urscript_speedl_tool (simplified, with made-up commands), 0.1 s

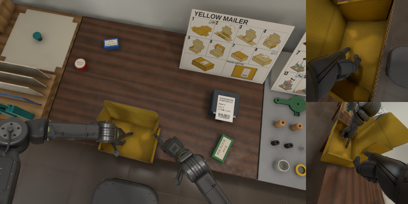R 72 929 80, 10 99 11, -71 0 70, 0, tips 36 68 75, 18 122 80, 5 30 61, -8 29 55, -17 29 51. L -172 1020 109, -39 85 -35, -64 -53 -56, 0, tips 36 -67 75, 24 -125 75, 4 -30 61, -8 -28 55, -17 -29 51. Base. Camera 1830, 0 96 29, 100 0 0

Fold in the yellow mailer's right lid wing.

right: speedl(in_tool([0.087, -0.135, -0.031, 0.29, 0.10, 0.54]), a=5)
right: rq_move(255)
right: set_thumb([0.000, 0.000, 0.000])
right: set_index([0.010, 0.010, -0.012])
right: set_middle([0.000, 0.000, 0.000])
right: set_ring([0.000, 0.000, 0.000])
right: set_little([0.000, 0.000, 0.000])
left: speedl(in_tool([0.000, 0.000, 0.000, 0.00, 0.00, 0.00]), a=5)
left: rq_move(255)
left: set_thumb([0.000, 0.000, 0.000])
left: set_index([0.000, 0.000, 0.000])
left: set_middle([0.000, 0.000, 0.000])
left: set_ring([0.000, 0.000, 0.000])
left: set_little([0.000, 0.000, 0.000])
set_base([0.000, 0.000, 0.00])
